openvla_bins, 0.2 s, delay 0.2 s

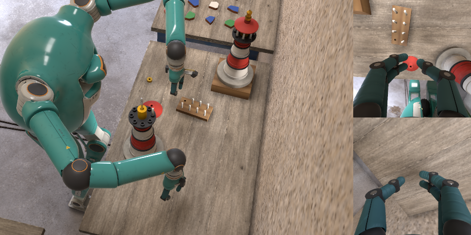R -17 269 1491, -5 58 81, 57 -65 50, 30, tips 0 -24 145, 12 23 146, -12 23 147. L 0 -115 1677, 1 54 84, -26 81 -52, 18, tips 0 18 146, 12 -17 147, -12 -17 146. Base. Camera 1504, 4 -58 -82

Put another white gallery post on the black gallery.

128 128 128 128 128 128 59 128 128 128 128 128 128 128 128 128 133 137 161 128 126 125 36 128 128 128 128 128 128 128 128 128 128 128 128
